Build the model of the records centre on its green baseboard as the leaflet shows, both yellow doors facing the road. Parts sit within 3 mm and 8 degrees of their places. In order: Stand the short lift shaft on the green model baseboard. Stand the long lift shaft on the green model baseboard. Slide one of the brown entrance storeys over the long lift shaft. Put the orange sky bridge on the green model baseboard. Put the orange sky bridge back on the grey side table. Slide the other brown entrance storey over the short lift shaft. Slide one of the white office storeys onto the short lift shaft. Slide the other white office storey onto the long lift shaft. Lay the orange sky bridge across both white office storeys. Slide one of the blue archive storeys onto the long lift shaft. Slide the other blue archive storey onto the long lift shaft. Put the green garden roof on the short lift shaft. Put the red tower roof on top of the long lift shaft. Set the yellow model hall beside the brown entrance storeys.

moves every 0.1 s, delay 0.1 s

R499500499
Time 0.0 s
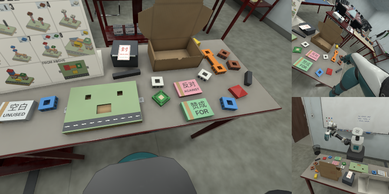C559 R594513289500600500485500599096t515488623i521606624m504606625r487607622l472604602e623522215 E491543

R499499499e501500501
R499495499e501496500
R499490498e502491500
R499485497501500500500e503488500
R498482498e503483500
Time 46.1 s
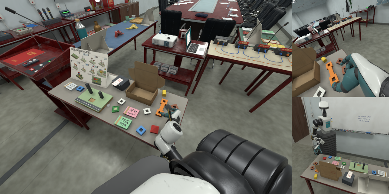C548 R532640348464562570591507541042t515508624i515586625m506544574r490540566l479539559e561625234 E469548

B482479507
B483481507
B485482507
B486483506
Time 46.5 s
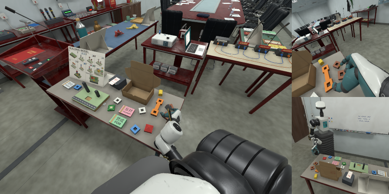C548 R532640348464562570591508541042t515508624i515586625m506544574r490540566l479539559e561625234 E469548

B487484505
B488485505
B489486505
B490488504
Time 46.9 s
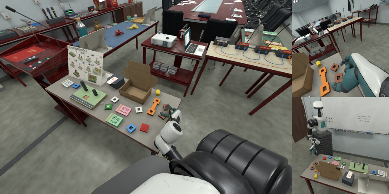C548 R532640348464562570591508541042t515508624i515586625m506544574r490540566l479539559e561625234 E469548

B491490504
B492491503
B493492503
B495493502
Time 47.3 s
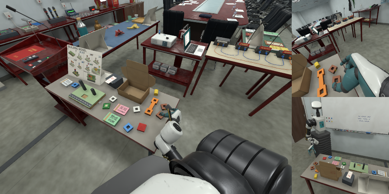C548 R532640348464562570591507541042t515508624i515586625m506544574r490540566l479539559e561625234 E469548

B496495502
B497497501
B498498501
hold
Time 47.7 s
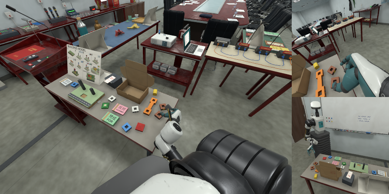C548 R532640348463562570591508541042t515508624i515586625m506544574r490540566l479539559e561625234 E469548

hold
hold
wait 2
Rt500498501i501504501m500500505
Rt500491501i504511501m499503523
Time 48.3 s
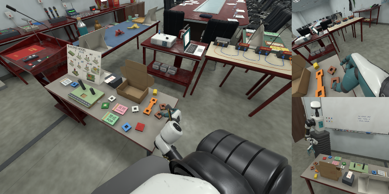C548 R532640348464562570591508541042t515508624i515586625m506544574r490540566l479539559e561625234 E469548

Rt500485500i506516499m498525543
Rt500484498i506514498m500557542
Ri505509498m501558524
Rm502533505
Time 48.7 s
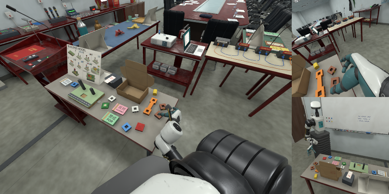C548 R532640348464562570591508541077t515493624i521602625m504569620r490540566l479539559e561625234 E469548

Rm501513500
Rt500499500
Rm500503500
hold
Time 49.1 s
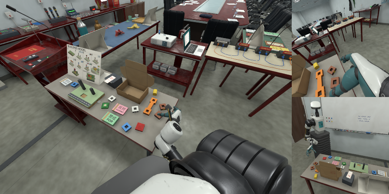C548 R532640348464562570591508541096t515488623i523606624m506606626r490540566l479539559e561625234 E469548

hold
R499502502499497498500t500507501i500490501m500493500
R499503505498494496500t500511501i500485501m500488500
R500504508497490493500t500514501i500486500m500488500
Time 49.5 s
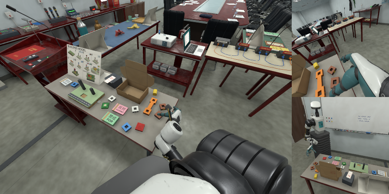C548 R532640348463562569590507542096t515490624i523603625m506604625r490540566l479539559e562625235 E469548

R501504510496488491500t500513500i500490500m500488500
R501505511496487490500t500505500m500495500
R500505512496486489500t500505500m500495500
R500505512496485489500t500504500m500499500
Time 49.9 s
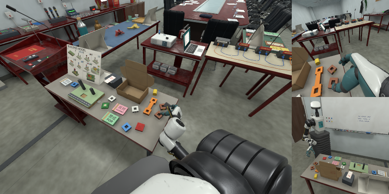C548 R532642352460570559583499556068t515505624i523587625m506589625r490540566l479539559e572622242 E469548

R500505512496486490500t500511500i500496500m500496500r500500498l500500499
R500505512495486490500t500503500i500498500m500498500r500499500l501500500
R500505512495486490500t500498500i500501500r500500501
R500505512495485490500r500500501l500500501
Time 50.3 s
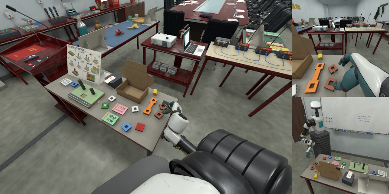C548 R533645357461580546568492573057t515513624i523583625m506586625r490540565l479539559e582618252 E469548

R500505512495485491500
R500505513496485491500
R501506513495485492500
R501506513495485492500
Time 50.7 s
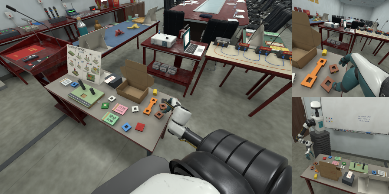C548 R533646361463587533551489585062t515508624i523586625m506586625r490540566l478539560e590611262 E469548

R500506514495485493500
R500507514494485494500
R501507515494484495500
R502508516494483497500
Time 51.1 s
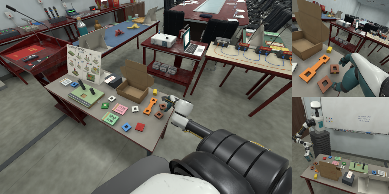C548 R534650367468593516527493596063t515508624i523586625m506586625r490540566l478539560e595605273 E469548

R502508517494484499500
R503510518494485502500
R503510518495486505500
R503511518497488508500
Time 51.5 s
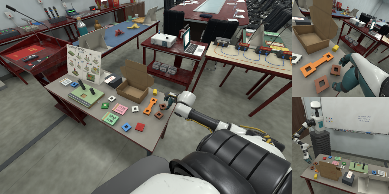C548 R535653373467595500503501600063t515508624i523586625m506586625r490540566l478539560e597598283 E469548

R502512516498491510500
R502514515499493511500
R501517513500495512500
R499520510501497512500
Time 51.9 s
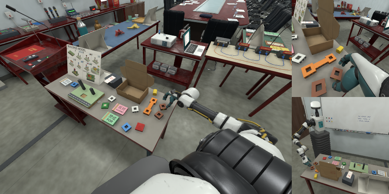C548 R536658380455589490487504599063t515508624i523586625m506586625r490540566l478539560e594599288 E469548

R498522507501498511500
R497519504501499508500
R497514502501500504500
R498509500501500502500
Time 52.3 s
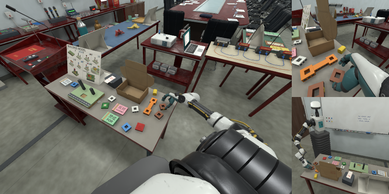C548 R535666384442581489483501599063t515508624i523586625m506586625r490540566l478539560e588604291 E469548

R498505499
hold
hold
hold
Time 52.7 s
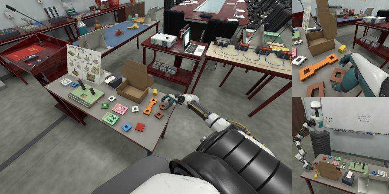C548 R534669384440580490483500599063t515508624i523586625m506586625r490540566l478539560e586606291 E469548

hold
hold
R500500499
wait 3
R496508499
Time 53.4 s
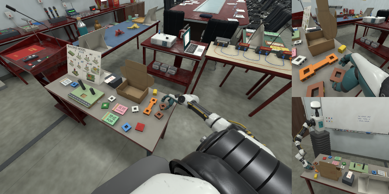C548 R535669384441580490483500599063t515508624i523586625m506586625r490540566l478539560e587605291 E469548

R493515499
R493517499
R496513500500499500500
R499508499
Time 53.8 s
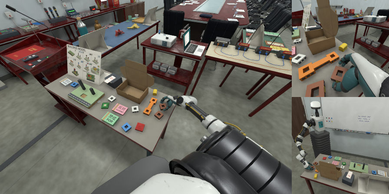C548 R533673384441580490483500599063t515508624i523586625m506586625r490540566l478539560e583609290 E469548

hold
hold
R499502499t500506500i500494500m500494500
Rt500512500i500488500m500488500
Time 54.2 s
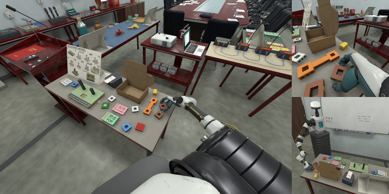C548 R533675384440580490482500598062t515508624i523586625m507586625r490540566l478539560e582610291 E469548

Ri500488500
Rt500504500i500499500m499498500
Rt501518497i499493499m499495499r500500498l501500498
Rt503533491i499486497m499488496r500500497
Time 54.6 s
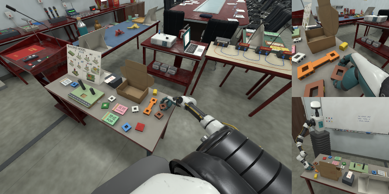C548 R533675384441580490482499598047t515515625i524577626m507578625r490540566l478539560e581610291 E469548

R500501499t504538488i499481496m499483495r500500497l501500497
R500495499t504535489r500500497
R500487499t504537487i498477494m499480494r500500497l500500497
R499480499t504535489i498479495m499481495r500500497
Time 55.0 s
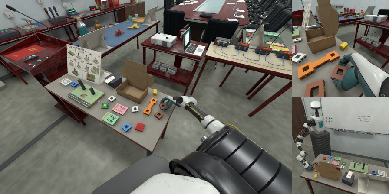C548 R533674384441580489482500598044t515519624i524578626m507578625r490540563l479539557e582609291 E469548

R499479499t503532491i498481496m499483496r500500497l500500498
R499483500t503529492i498484497m499485496r500501497l500501498
R499488500t503524494i499487498m499488497l500501498
Rt502516497i500491499m499492498r500501498l500501498
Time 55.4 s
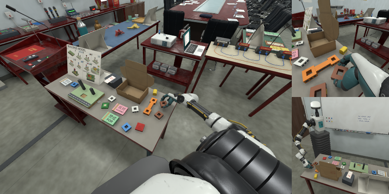C548 R533666384441580489483500598044t515518624i523577625m507577625r490540559l479540553e587605291 E469548

Ri499490499r500501498l500501498
Rt501518496i499489498
Rt501523495i499487498m500489498r499501499l500501499
R498499500t502528493i499484497m500487497r499502499
R495493502499500498500t503531492i499483497m500486496
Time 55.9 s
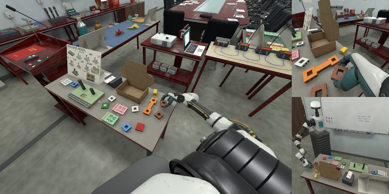C548 R533665384441580489482500598044t515517624i523577625m506577625r490542556l478541551e588604291 E469548

R491485504498500496500
R485476507498502493500t503530492i499484497
R481468510498504491500t503529492
R479463511498508491500t503528493i498485497m499488497
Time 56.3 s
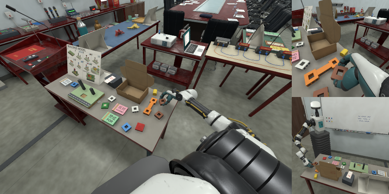C548 R531661385444582488483503598044t515517624i524576625m507577625r490543556l478542551e587604292 E469548

R479463511498512492500t502527493i498486497
R481466509500515495500
R483469508501517498500t502526494
R485472507501517500500
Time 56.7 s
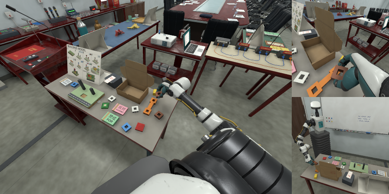C548 R522644390453588495500506600044t515518624i523577625m507577625r490543556l478542551e580608295 E469548

R486475506501517501500
R488477505501517502500
R489479504501516503500
R490482503501514504500t502525494i499487498m500489497
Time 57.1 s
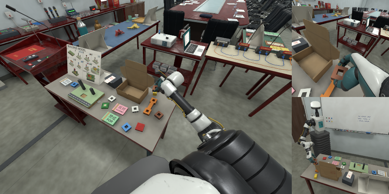C548 R516632394452587508526505596044t515517624i523577625m507577625r490543556l478542551e569614297 E469548

R491486502501512504500
R494491501501508502500
R496494501501505501500
hold
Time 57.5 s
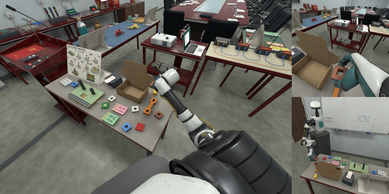C548 R513626395450585518542506591044t515517624i523577625m507577625r490543556l478542551e561618298 E469548

hold
R499500499500500500500
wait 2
B504503502
B511509506
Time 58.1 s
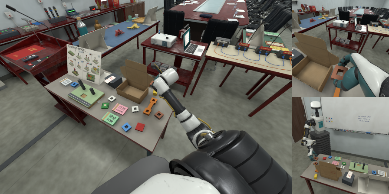C548 R513625396450584520544506590044t515517624i523577625m507577625r490543556l478542551e559618298 E469548

B518515510
B525521514
B532527518
B537532520
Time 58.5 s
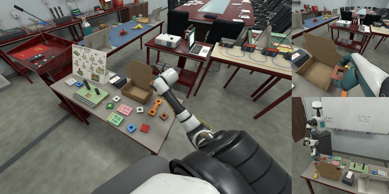C548 R512625396450584520544505590044t515517624i523577625m507577625r490543556l478542551e558618298 E469548

B542536523
B545538525
B547540526
B547540526
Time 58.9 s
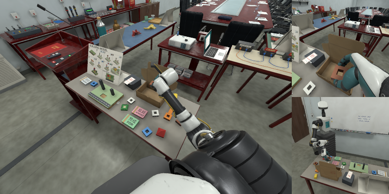C548 R512625396450584520544505590044t515517624i523577625m507577625r490543556l478542551e559618298 E469548

B547540526
B545539526
B542536524
B538533521
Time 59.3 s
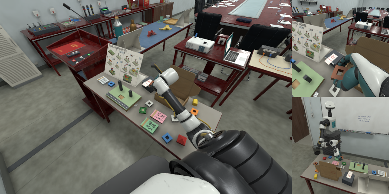C548 R513625396450584519544506590044t515517624i523577625m507577625r490543556l478542551e560618298 E469548

B533528518
B526522515
B519516511
B512509506
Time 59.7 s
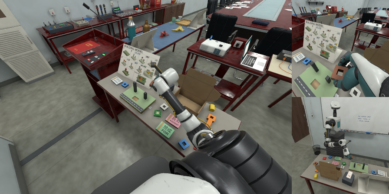C548 R513625396450584519544505590044t515517624i523577625m507577625r490543556l478542551e561618298 E469548

hold
hold
hold
hold
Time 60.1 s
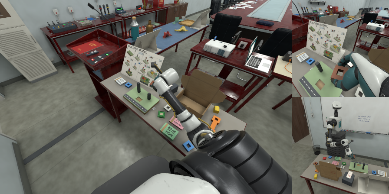C548 R513625396450584519544506590044t515517624i523577625m507577625r490543556l478542551e560618298 E469548

hold
R493504504501503501500
R488508509502507503500
R479514515503512504500t503525494
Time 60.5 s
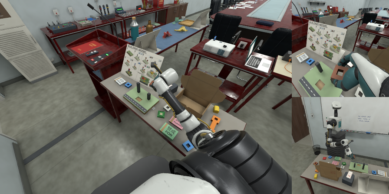C548 R512625396450584521545505589044t515517624i523577625m507577625r490543556l478542551e557619298 E469548

R471518521504515503500
R466520524505514500500
R465520525505512498500
R470515521503509498500
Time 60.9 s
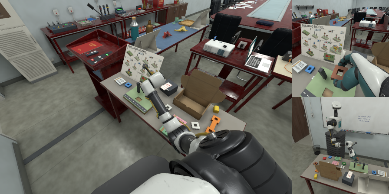C548 R501632406452581534561503579044t515517624i523577625m507577625r490543556l478542551e535622298 E469548

R477510516502505498500
R487505509
R494502503
R499500500
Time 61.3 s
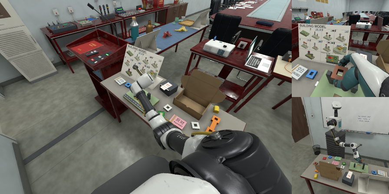C548 R492637413457581540567499574044t515517624i523577625m507577625r490543556l478542551e521619301 E469548

hold
hold
R492500506
R485501513
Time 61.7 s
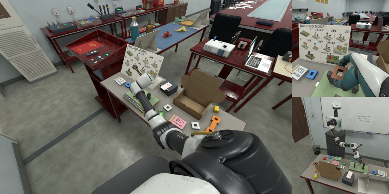C548 R491637413457581540567499574044t515517624i523577625m507577625r490543556l478542551e521619301 E469548

R481502517500501500500
R481504516
R486504512
R493506506
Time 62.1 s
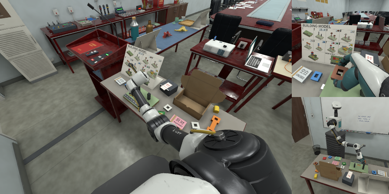C548 R485638420457581541568499573044t515517624i523577625m507577625r490543556l478542551e514613307 E469548

R497507502
R499508499
R499510498
R500514498
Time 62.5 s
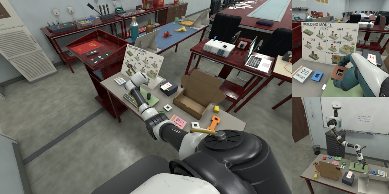C548 R483641422457581541568499573044t515517624i523577625m507577625r490543556l478542551e512612308 E469548

R499520499
R500526499
R499530498
R499530498
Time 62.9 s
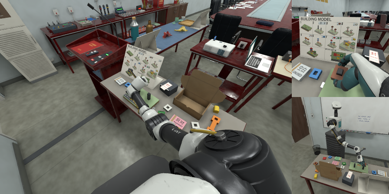C548 R483649422457581541568499573044t515517624i523577625m507577625r490543556l478542551e512612308 E469548

R499529499
R500528499
R500527499
R499523499501501500500
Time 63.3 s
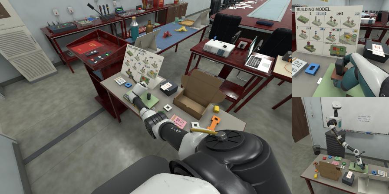C548 R483662422457581541568499573044t515517624i523577625m507577625r490543556l478542551e512611309 E469548

R499515499
R499506499500500500500
hold
hold
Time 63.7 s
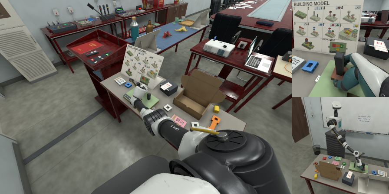C548 R482668422457581541568499573044t515517624i523577625m507577625r490543556l478542551e510608311 E469548

R500501498
Rt501519496i499490498m499491498
Rt500507499i500496499m500497499
Rt500499500i500501500m500501500
Rt500497500i500503500m500503500
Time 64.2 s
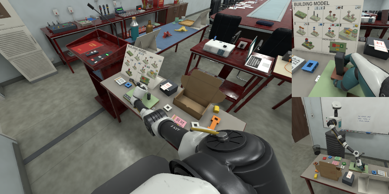C548 R483668422457580541568499573045t515517624i523577625m507577625r490543556l478542551e511608311 E469548

Rt500496500i500505500m500505500
Rt500492500i500508500m500509500r500498504l501498502
Rt500494500i500505500m499509500r500499504l500499503
Rt500497500i500502500m499508500r500498507l501498506
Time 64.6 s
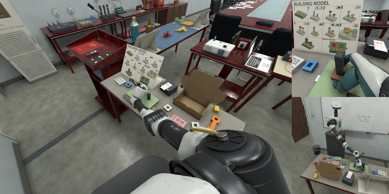C548 R483669422457581541568499573056t515512624i523583625m507582625r490542557l478541551e511608311 E469548

R500499499i500499500r500500504l500499504
R502492497t500501500m499503501r500500503l500500502
R504484495501500500500t500499500i500501500r500500502l500500502
R506478493502499498500m500497500r500500502
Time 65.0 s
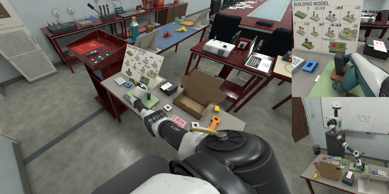C548 R483668422457581541568499573063t515509624i523585625m506589625r490541563l478539557e511610310 E469548

R510476491504498495500m500496500r500500502
R518472488507499494500l501500501
R527471484509501495500r500499501
R537475482509505501500r500499501
